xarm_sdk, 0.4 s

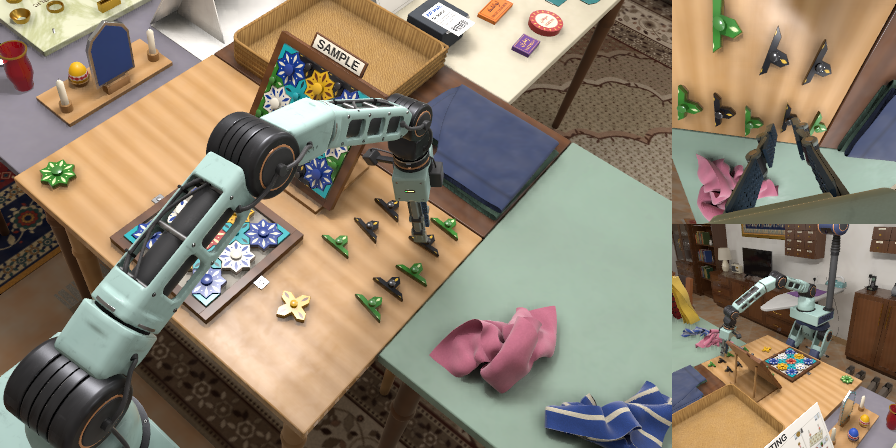R 724 -72 73, 13 -25 -96, 88 48 -1, 28. Base. Camera -65 -393 1142, 50 33 -80, 65 -76 9
arm.set_servo_cartesian([724.2, -72.3, 72.7, -179.6, 16.2, 118.8])
arm.set_gripper_position(171)
base.move(0.0, 0.0, 0.0)

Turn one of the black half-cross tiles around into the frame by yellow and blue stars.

arm.set_servo_cartesian([743.7, -88.5, 66.0, -180.2, 17.9, 115.3])
base.move(-0.1, 0.1, 0.0)
